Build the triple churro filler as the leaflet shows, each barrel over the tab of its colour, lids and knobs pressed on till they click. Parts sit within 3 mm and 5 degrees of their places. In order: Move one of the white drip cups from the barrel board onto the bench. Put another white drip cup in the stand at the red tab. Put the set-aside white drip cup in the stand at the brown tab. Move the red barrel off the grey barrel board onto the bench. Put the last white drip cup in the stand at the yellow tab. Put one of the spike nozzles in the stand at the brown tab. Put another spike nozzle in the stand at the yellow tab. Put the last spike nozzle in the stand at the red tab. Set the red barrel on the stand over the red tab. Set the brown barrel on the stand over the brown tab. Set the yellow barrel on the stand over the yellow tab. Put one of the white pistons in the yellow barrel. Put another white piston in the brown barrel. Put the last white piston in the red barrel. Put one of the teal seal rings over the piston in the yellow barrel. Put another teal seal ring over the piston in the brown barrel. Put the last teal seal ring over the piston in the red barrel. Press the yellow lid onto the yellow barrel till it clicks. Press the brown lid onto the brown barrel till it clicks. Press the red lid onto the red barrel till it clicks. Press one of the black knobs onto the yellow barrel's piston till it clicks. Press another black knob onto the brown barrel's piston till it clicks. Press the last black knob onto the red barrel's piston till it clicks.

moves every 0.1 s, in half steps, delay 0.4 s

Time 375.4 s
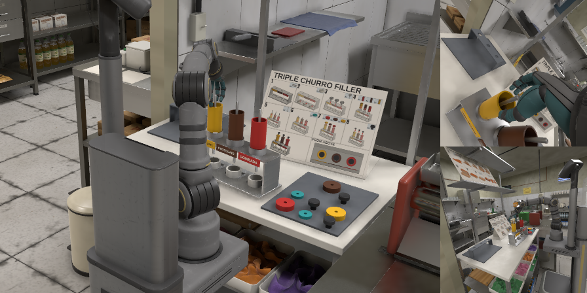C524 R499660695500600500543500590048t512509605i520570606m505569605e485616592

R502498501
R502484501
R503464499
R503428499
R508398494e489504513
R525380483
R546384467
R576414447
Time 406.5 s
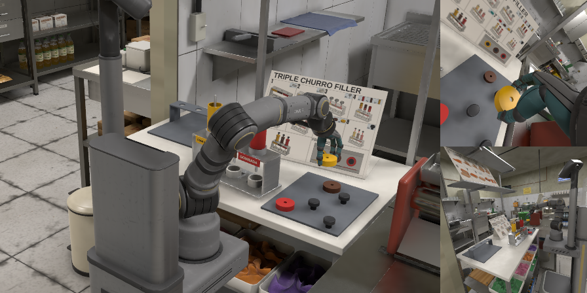C524 R579675630500600500572500570050t513508605i521570606m506570605e510624552

R394430589499486502500
R393438591499486502500
R390446594500486500500
R387454596502486501500
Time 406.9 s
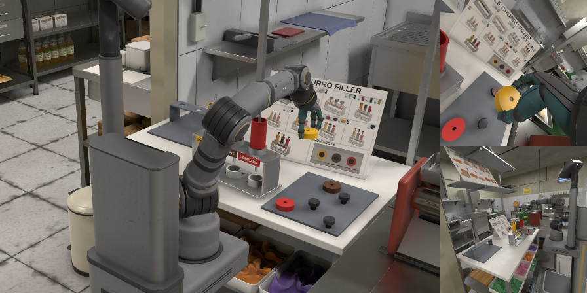C524 R565660642500600500566500575050t513508605i521570606m506570605e506621555

R387458596502486501500e481484559
R386462597502486501500e476484566
R385464597500486500500
R385464597500486500500
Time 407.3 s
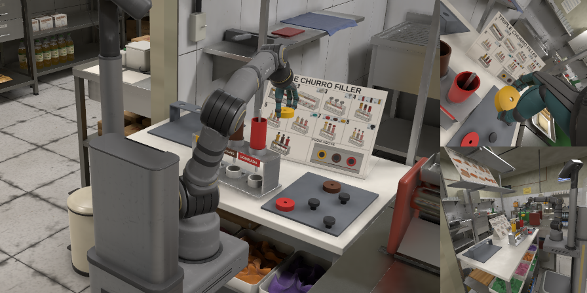C524 R548651655500600500561500579049t513508605i521570606m506570605e504619561

R385466597500486500500
R385468597502486501500
R387472596502488501500
R391488591502486501500
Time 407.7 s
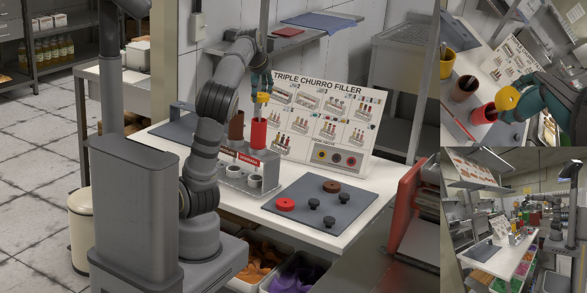C524 R531645670500600500555500583049t513508605i521570606m506570605e501616571

R402508584500488500500
R424530564499488502500
R448544545501490503500
R472546524
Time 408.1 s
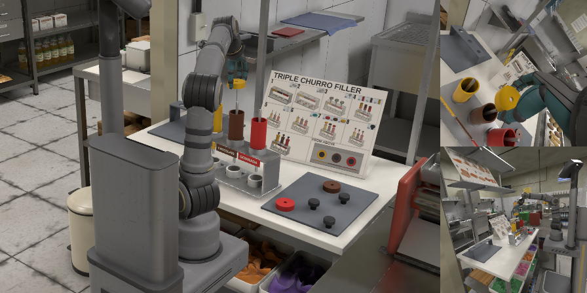C524 R513640684500600500549500587049t513508605i521570606m506570605e492615584

R487542512502496501500
R496532505
R499522502
hold
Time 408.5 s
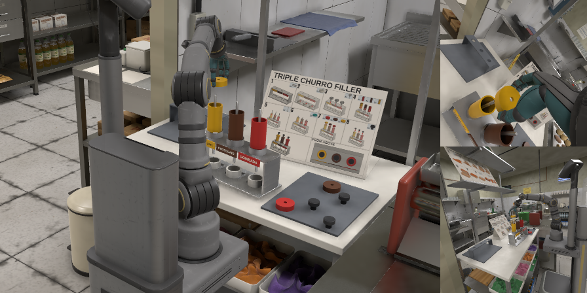C524 R501644694500600500544500590049t513508605i521570606m506570605e485617594

hold
hold
hold
hold
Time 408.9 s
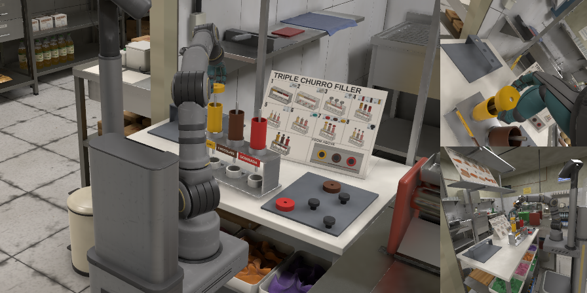C524 R500649695500600500543500590049t513508605i521570606m506570605e485617593

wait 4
R502512501501500503500t502519497i498491499m499490498
R500524500t503531494i498486498m499485497
R501534498502500505500t503533492i498484497m500483496
R501538498t502534491i499483497m500481495
R503544499
R502548501
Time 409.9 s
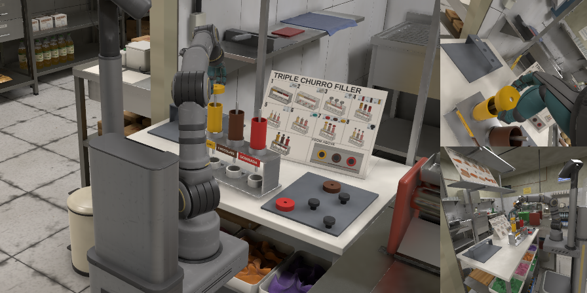C524 R500650695500600500543500590049t513508605i520570606m505570605e485617593

R502548501
R503542499
R503536499
R503530499
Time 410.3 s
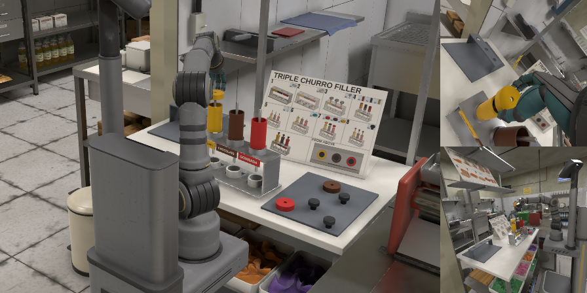C524 R500655695498600501543500590047t514509605i521569605m505569605e486616592

R503526499
R503522499
R502522501
hold
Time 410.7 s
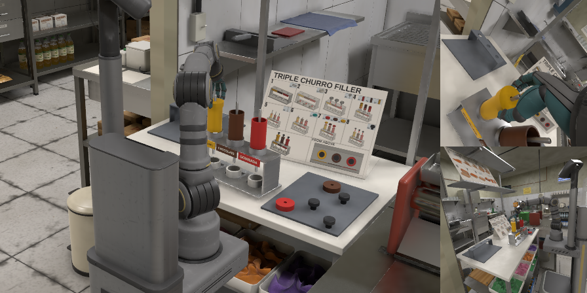C524 R500662695498600501543500590047t514509605i521569605m505569605e486616591

hold
hold
R502508501t501526495i498488498m500486497
R502502501t500509500i499496500m500495500
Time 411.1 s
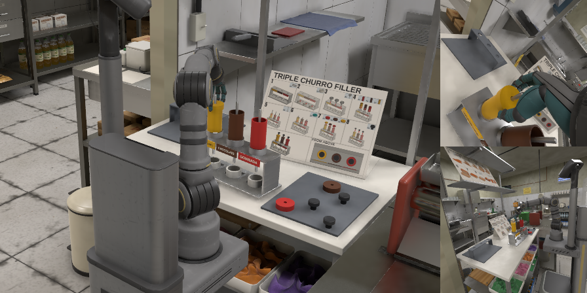C524 R500664695498600502543499590047t514509604i521569605m505569605e486616591

R502500501t500499500i500501500m500501500
Rt500499500m500501500
Rt500499500i500502500m500502500
R501496498t500499500i500502500m500502500
R501482498t500494499i500506500m500505500
R503460499t500492500i500509500m500509500
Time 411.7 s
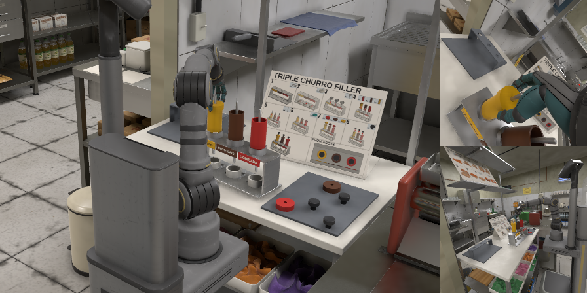C524 R500664695498600502543499590049t513508604i520569605m505569605e486616591

R504426499t500494500i500506500m500507500
R512398496t499498500m500503500
R538394488500504500500
R570412476500508500500
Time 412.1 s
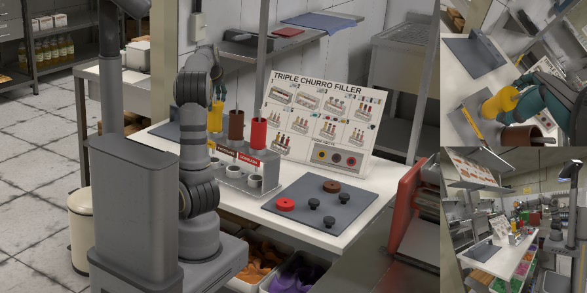C524 R500663695498600501543500590059t513503604i521575605m505574605e486616591

R602454464500510500500
R624494455500510500500i499500500
R636526451500510500500
R643542449498510499500
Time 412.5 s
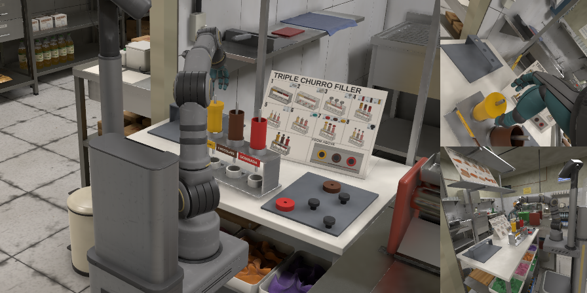C524 R501651695498600502543500590067t513499604i521579605m505579605e486616592

R643550449498510499500
R643552449499510497500
R642554449501508498500
R642554449501508498500e503506527
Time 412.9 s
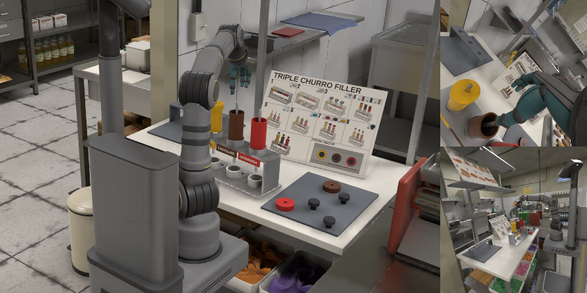C524 R520648688498600502548500588067t513500604i520579605m505579605e489616590

R642554449501510498500e504510542
R641554451499510497500e508514556
R638558452499510497500
R638566452499510497500
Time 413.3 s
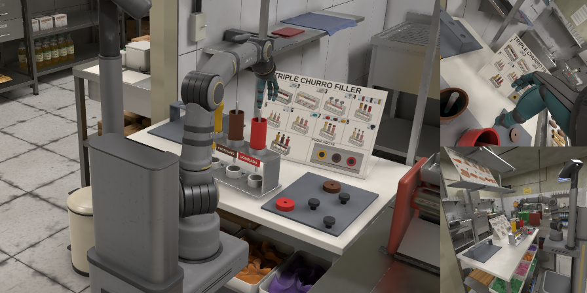C524 R541655681498600501552500585067t513500604i520579605m505579605e492616589

R631578454501510498500
R626588456500510500500
R615602458500510500500
R605612463500510500500
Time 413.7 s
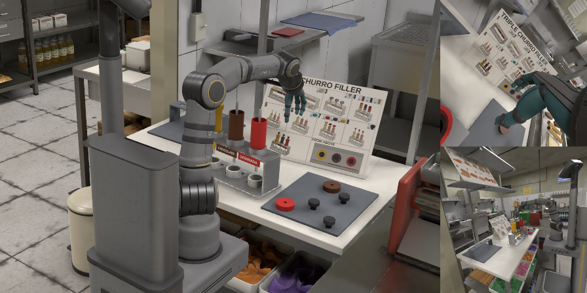C524 R562664674499600501556500583067t513500604i520579605m505579605e493618596

R590626468501510498500
R573634473499510497500
R552634478
R535626485499506497500e540534531
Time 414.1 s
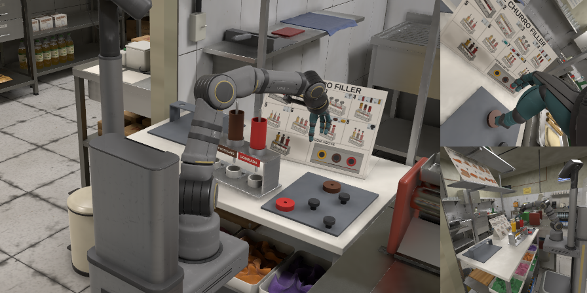C524 R581677668499600500560500580067t513500604i520579605m505579605e499622605

R520602492500506500500
R510574495
R505544498
hold
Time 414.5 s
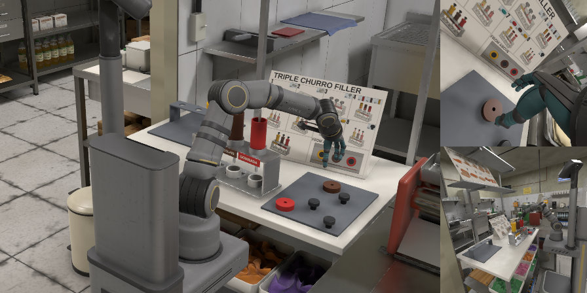C524 R592697664499600500564500577067t513500604i520579605m505579605e508627611

hold
hold
hold
hold
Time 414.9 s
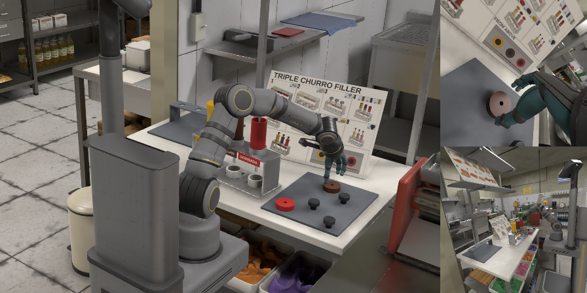C524 R594708663499600500565500576067t513500604i520579605m505579605e512631614

hold
R498514499
R498530499
R498542499
R500542500
R500532500
hold
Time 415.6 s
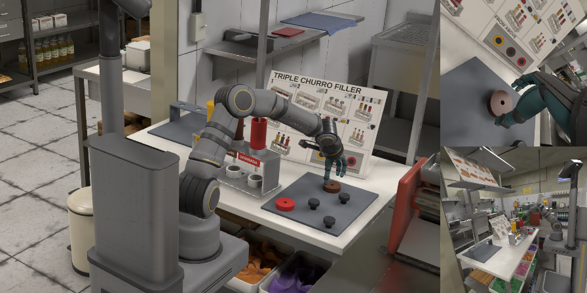C524 R594709663499600500565500576067t513500604i520579605m505579605e512631614

hold
Rt500504500i500496500m500497500
Rt500510500i500491500m500491500
Rt500514500i500487500m500488500
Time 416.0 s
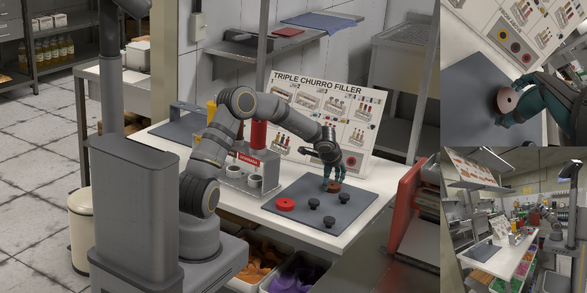C524 R593715663499600500566500576067t513500604i520579605m505579605e514633615

Rt500513500i500488500m500488500
Rt500502500i500499500m501500500
Rt501507500i500499500m500500499
Rt501512499i500497500m500498499
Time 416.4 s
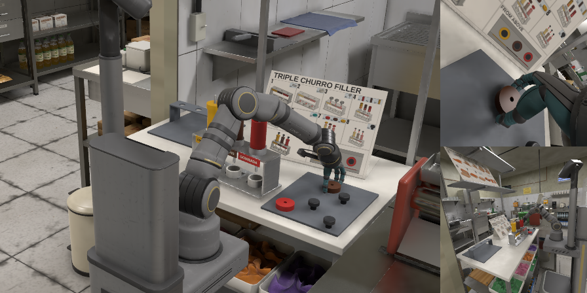C524 R593716663499600500565500576059t513503604i520575605m505575605e515633615

hold
Rt500512499i499493499m500494499
hold
hold
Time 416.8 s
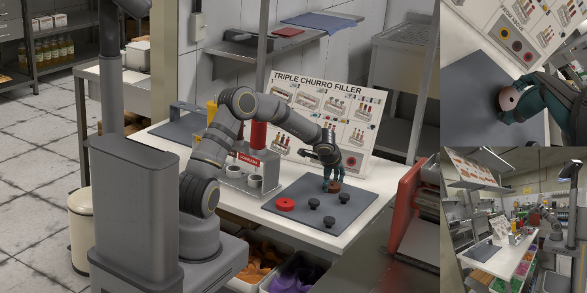C524 R593716663499600500565500576051t513507604i520571605m505571605e515633615

Rt501511499
hold
hold
hold
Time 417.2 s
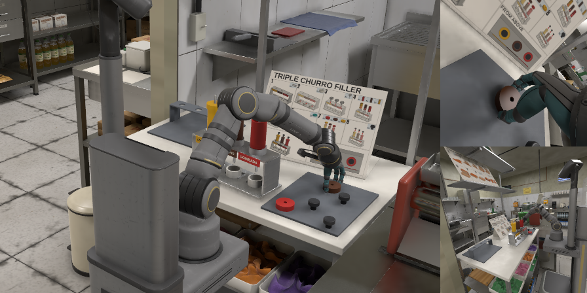C524 R593716663499600500565500576050t513509604i520571605m505571605e515633615

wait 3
R500482500
R500458500
R495420502501498498500
R486388503
R475362506500498500500
R463352508500498500500
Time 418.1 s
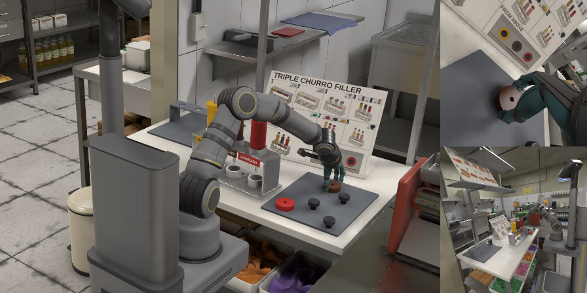C524 R593715663499600500566500576050t513509604i520571605m505571605e514633615

R447352511499496502500e440460466
R433356514
R417364517499496502500
R405372521
